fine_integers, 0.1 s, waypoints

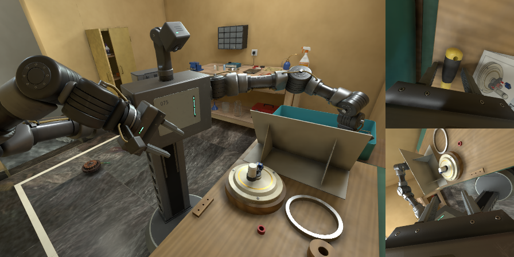R 411 -179 375, 0 71 -71, 0 -71 -71, 56. L 553 600 31, 0 0 -100, 27 -96 0, 56. Base. Camera 787 -345 634, -75 46 -48, 56 83 -7
41051,-17915,37491,-23568,13,-19,5616,55324,60027,3125,31124,4258,37,5588,0,0,0

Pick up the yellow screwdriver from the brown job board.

40994,-17892,37534,-23572,13,-15,5616,55333,59981,3205,31123,4254,44,1588,-1,-1,-2
